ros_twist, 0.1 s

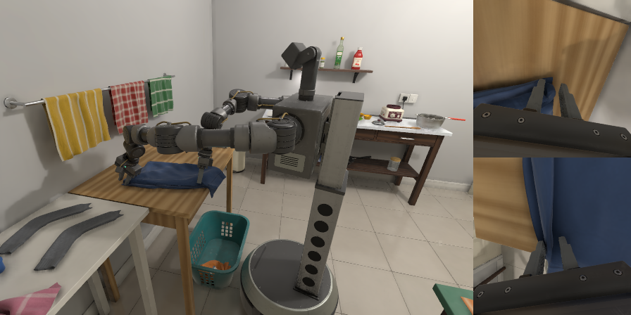R 456 209 142, 6 31 -95, 56 -80 -22, 25. L 770 385 139, 46 7 -88, 88 9 47, 26. Base. Camera -133 992 714, 41 -81 -42, -89 -46 2

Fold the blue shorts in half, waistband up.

right_twist: {linear: {x: 0.000, y: 0.000, z: 0.000}, angular: {x: 0.00, y: 0.00, z: 0.00}}
right_gripper: {position: 0.025}
left_twist: {linear: {x: 0.000, y: 0.000, z: 0.000}, angular: {x: 0.00, y: 0.00, z: 0.00}}
left_gripper: {position: 0.026}
cmd_vel: {linear: {x: 0.000, y: 0.000}, angular: {z: 0.00}}
